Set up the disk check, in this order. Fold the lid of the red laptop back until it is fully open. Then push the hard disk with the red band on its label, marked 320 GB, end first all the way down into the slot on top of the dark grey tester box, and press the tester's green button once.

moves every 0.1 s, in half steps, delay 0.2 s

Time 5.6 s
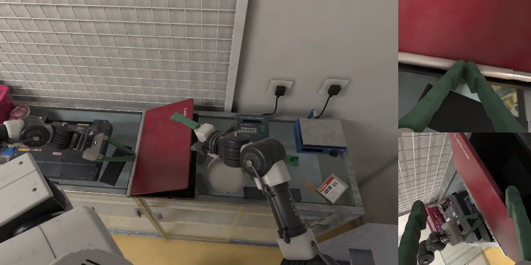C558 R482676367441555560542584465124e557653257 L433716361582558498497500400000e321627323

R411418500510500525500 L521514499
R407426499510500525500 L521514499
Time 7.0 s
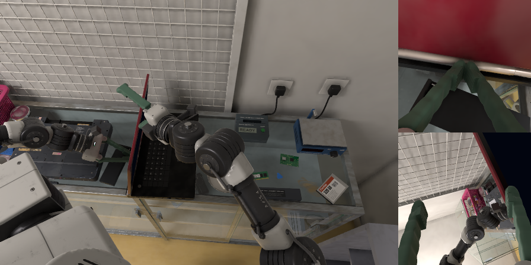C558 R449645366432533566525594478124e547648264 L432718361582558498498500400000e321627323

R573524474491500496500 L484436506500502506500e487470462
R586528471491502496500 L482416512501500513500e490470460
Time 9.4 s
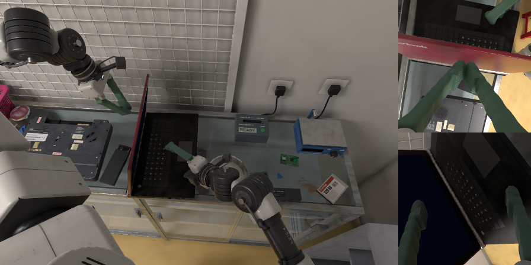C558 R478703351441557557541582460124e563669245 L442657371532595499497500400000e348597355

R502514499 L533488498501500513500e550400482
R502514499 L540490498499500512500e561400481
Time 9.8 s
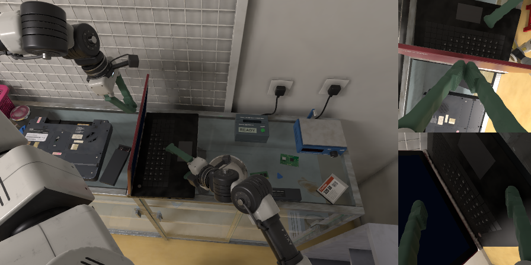C558 R478705351441557557541582460124e563671244 L448654370522597499497500400000e359576352

R500528500 L564542500e563474519
L531560506499500498500e527514530
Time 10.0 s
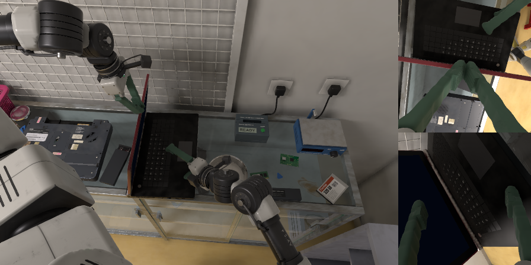C558 R478705351441557557541582460123e562670244 L456655369520598500497500400000e369567352

L496558507
L474544506
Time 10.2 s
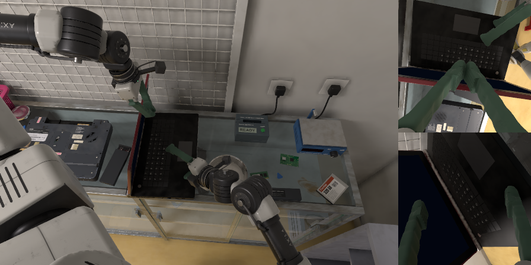C558 R478705351441558557541582460123e562670245 L461662369520598499497500400000e373567355

L460520504502500494500e446532492
L453498504501500490500e425538478
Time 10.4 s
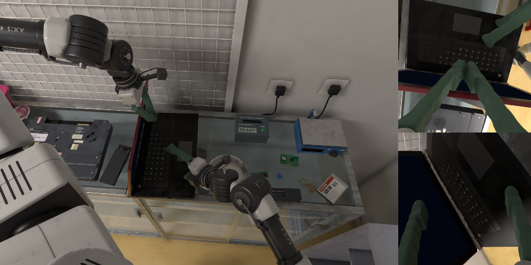C558 R478705351442558556542581460123e562670245 L458667370521598499497500400000e371571357

L453490504499500489500e419550479
L453494504499500489500e426550476
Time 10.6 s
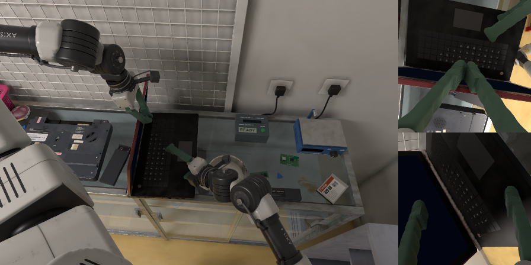C558 R478705351441558556542581460123e562670245 L454667370525597499497500400000e363575354

L455496505499498489500e434536466
L458498503499498489500e439522455
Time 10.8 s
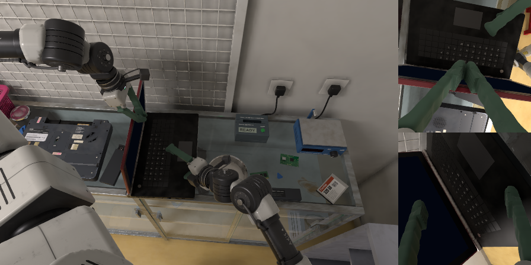C558 R478705351441558556542581460123e562670245 L449666370529596499496500400000e355581352

L458498503499500489500e443514448
L455500505499500487500e442518444
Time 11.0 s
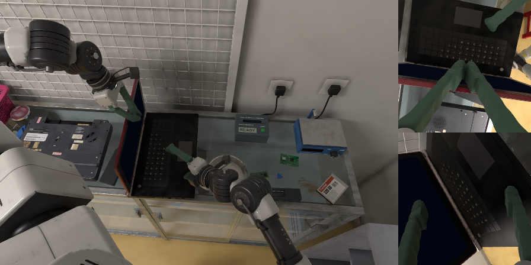C558 R478705351441558556542581460123e562670245 L445665370534594499497500400000e348583348

L453502504499498487500e442524444
L451504504499498487500
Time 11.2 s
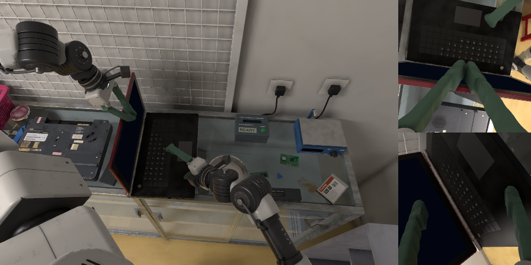C558 R478705351441558556542581460123e562670245 L441664370538592499496500400000e342585342

L451504504499500487500
L443506504498500483500
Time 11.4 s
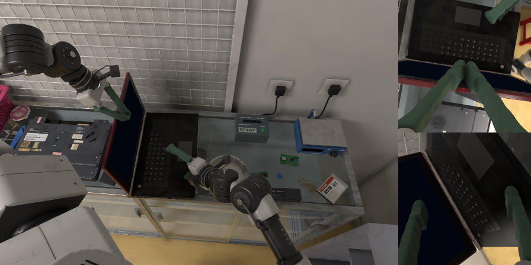C558 R478705351441558556542581460123e562670245 L437664370543590499497500400000e337588336

L431510505499498479500
L431512505499498481500
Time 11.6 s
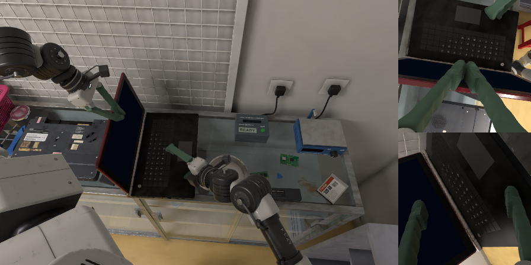C558 R478705351441558556542581460123e562670245 L432665371548587498496500400000e332590328

L439512503500498484500
L451512504499500487500
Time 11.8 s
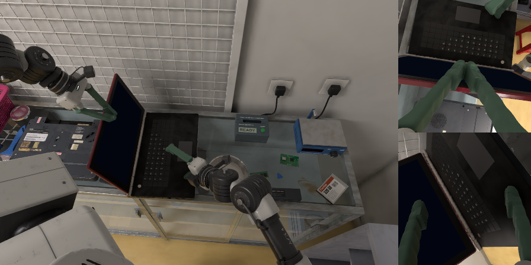C558 R478705351441558556542581460123e562670245 L425666371555583498497500400000e327593319

L458512503499500489500
L470510505500498494500
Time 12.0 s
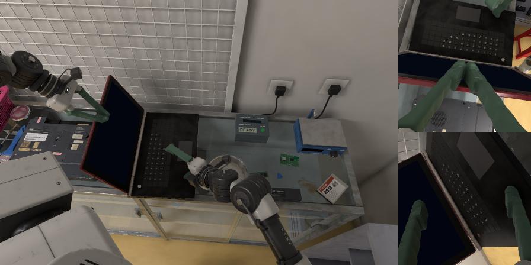C558 R478705351441558556542581460123e562670245 L420667371560580498496500400000e324594313

hold
L478508505
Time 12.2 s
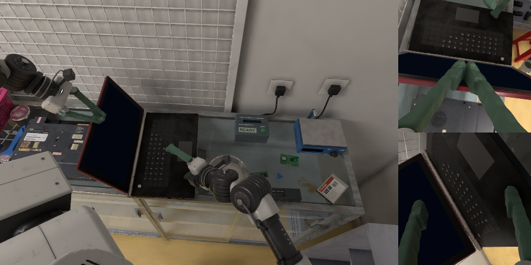C558 R478705351441558557541582460123e562670245 L419667371563578498496501400000e323596311

R500528500
R500526500
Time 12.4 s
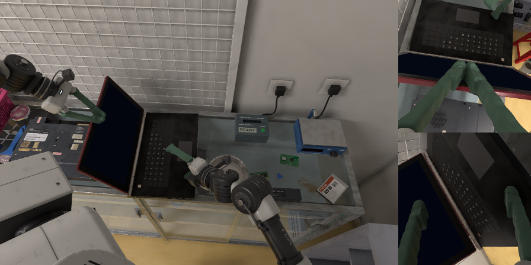C558 R478705351441558557541582460123e562670245 L419667371563578499496501400000e323596311

R508498500 L493498504
R521456499 L510482503
R536426497503502497500 L508456502
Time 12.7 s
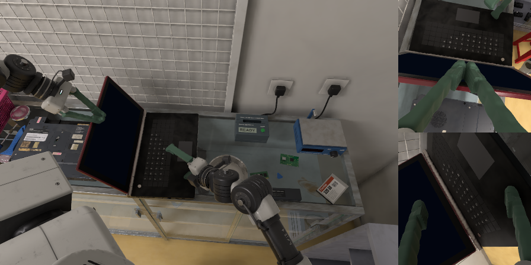C558 R478705351441558557541582460123e563670245 L419667371562578499497501400000e323596311

R550428490503502490496 L490434499
R569456481500506484500 L466436495499500496500e494492461
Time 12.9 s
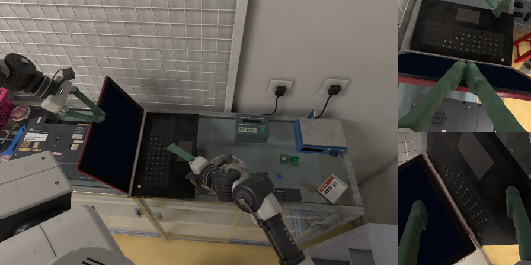C558 R481699351442558557542581460124e566666245 L420665371562578498497500400000e323594311

R585480477500510477492 L448454495500498492500e483524456
R593498475499512473500 L437478494499496487500e473556454
